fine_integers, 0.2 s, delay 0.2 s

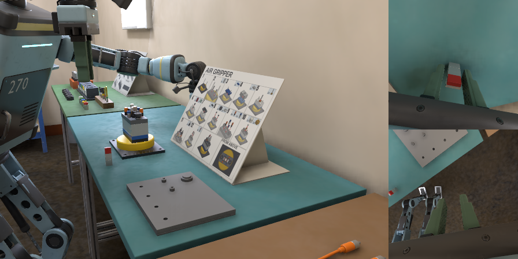R 442 -365 306, 0 1 -100, 16 -99 -1, 23. L 605 364 28, 1 0 -100, 4 100 0, 30. Base. Camera 696 -991 381, -7 96 -28, 100 7 -1
44200,-36473,30575,-31232,-2495,-76,2306,60545,36448,2755,668,31341,-47,3042,0,0,0

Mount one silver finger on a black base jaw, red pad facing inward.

44181,-36475,30589,-31243,-2498,-77,2306,60524,36454,2771,669,31341,-44,42,2,-3,1
